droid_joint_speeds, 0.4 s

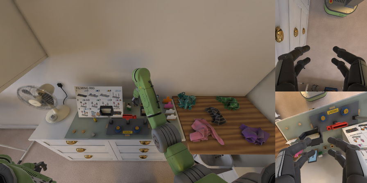R joints -21 20 52 49 108 157 56, 579 -24 316, 8 -3 -100, 25 97 0, 41, tips 18 -32 146, 18 24 145, -18 26 145, -18 -25 145. L joints 72 -1 17 99 116 153 53, 195 549 143, 0 0 -100, -99 -16 0, 59, tips 18 38 146, 18 -37 147, -18 -37 147, -18 37 147. Torso joints 835. Base. Camera 114 1 886, 72 0 -70, 0 -100 0

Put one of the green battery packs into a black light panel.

[0.00, 0.07, -0.08, -0.01, 0.04, -0.04, 0.03, 0.60, 0.000, 0.001, 0.000, 0.000, 0.001, 0.001, 0.000, -0.001, 0.001, 0.000, 0.001, 0.001, -0.03, 0.02, -0.02, -0.02, 0.01, -0.02, 0.04, 0.54, 0.000, 0.000, 0.000, 0.000, 0.000, 0.000, 0.000, 0.000, 0.000, 0.000, 0.000, 0.000, 0.000, 0.064, 0.021, 0.000]
